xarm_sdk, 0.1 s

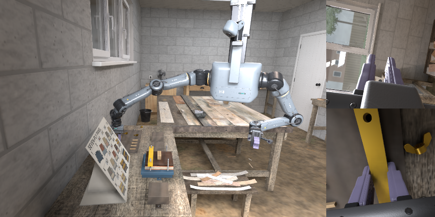R 425 -728 25, 0 0 -100, 40 -92 0, 26. L 327 172 139, 100 -1 -1, -1 -1 -100, 20. Base. Camera 1501 65 597, -90 -37 -24, -39 92 3
right.set_servo_cartesian([424.8, -728.1, 25.0, -180.0, 0.1, 23.8])
right.set_gripper_position(232)
left.set_servo_cartesian([326.5, 171.8, 138.8, -90.7, -0.4, -90.3])
left.set_gripper_position(181)
base.move(0.0, 0.0, 0.0)

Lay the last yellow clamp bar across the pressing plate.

right.set_servo_cartesian([420.9, -719.0, 49.0, -180.1, 0.0, 23.7])
right.set_gripper_position(5)
left.set_servo_cartesian([326.6, 171.6, 138.9, -90.7, -0.4, -90.3])
base.move(0.0, 0.1, 0.0)
